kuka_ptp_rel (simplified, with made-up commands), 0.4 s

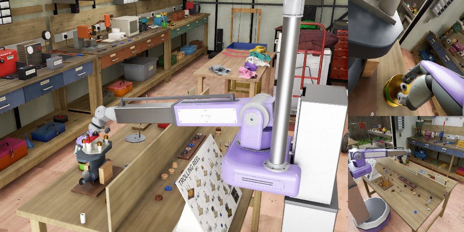R joints 8 79 292 35 -62 -69, 863 -8 57, 0 -1 -100, 65 76 -1, 32, tips 15 24 122, 23 71 123, 6 71 123, -9 31 78, -18 32 70. Torso joints 702. Base. Camera -116 1384 907, 33 -87 -36, -94 -35 0

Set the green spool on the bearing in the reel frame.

GRIP(1.6)
SET_thumb({thumb_x -0.1, thumb_y 9.8, thumb_z 0.0})
SET_index({index_x 0.1, index_y -6.5, index_z 0.1})
SET_middle({middle_x 0.0, middle_y -7.5, middle_z 0.0})
